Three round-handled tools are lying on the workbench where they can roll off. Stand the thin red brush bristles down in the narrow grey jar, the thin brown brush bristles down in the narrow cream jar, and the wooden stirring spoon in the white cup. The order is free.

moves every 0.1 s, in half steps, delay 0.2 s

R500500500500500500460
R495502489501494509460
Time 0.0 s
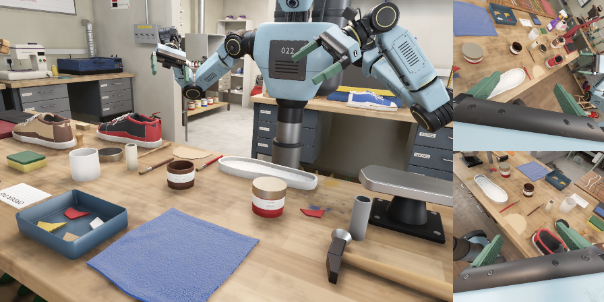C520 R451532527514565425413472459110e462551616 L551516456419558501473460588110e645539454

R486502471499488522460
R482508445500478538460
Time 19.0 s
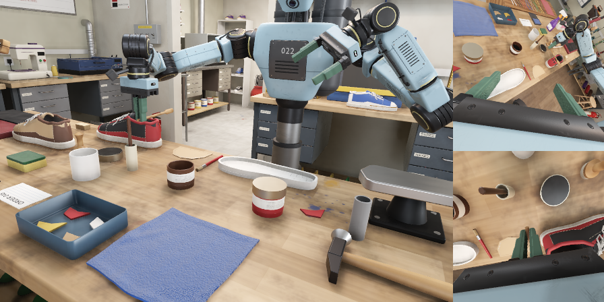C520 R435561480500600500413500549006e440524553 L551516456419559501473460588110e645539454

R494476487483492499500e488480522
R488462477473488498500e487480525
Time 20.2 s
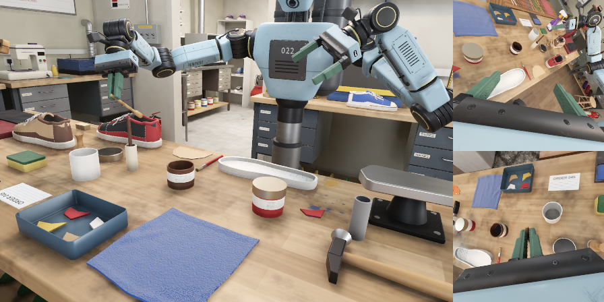C520 R421538455507574433402518510006e438521559 L551516456419558501473460588110e645539454

R468476445461488510500
R466480446461490510500
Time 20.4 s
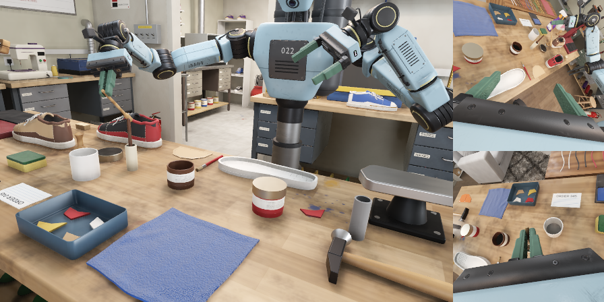C520 R418535448508564423401516502006e438523558 L551516456419558501473460588110e645539454

R466482446460492511500
R466488446460492511500
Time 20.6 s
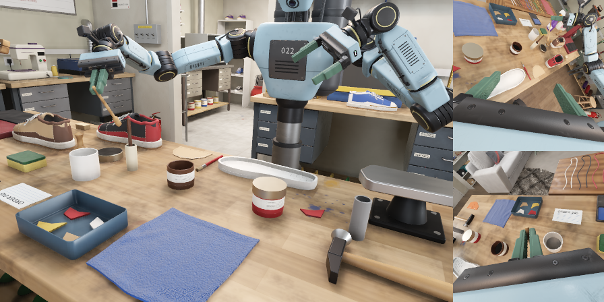C520 R415533444509555417401513498006e440525554 L551516456419558501473460588110e645539454

R467494448463492512500
R471504457469496510500
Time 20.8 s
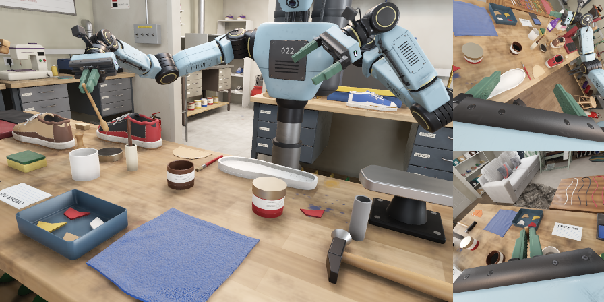C520 R411531438510543410401508493006e442527550 L551516456419558501473460588110e645539454

R478510469476498508500
R487516480
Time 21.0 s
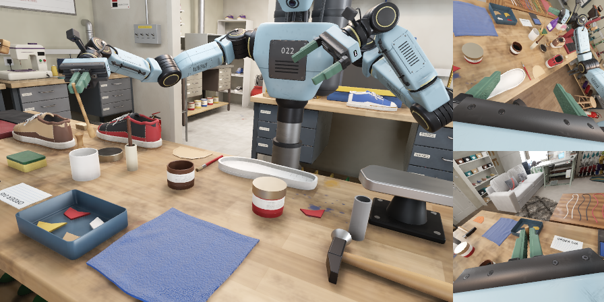C520 R408532433510532406401503490006e445528545 L551516456419559501473460588110e645539454

R494514487497500502500
R499508494
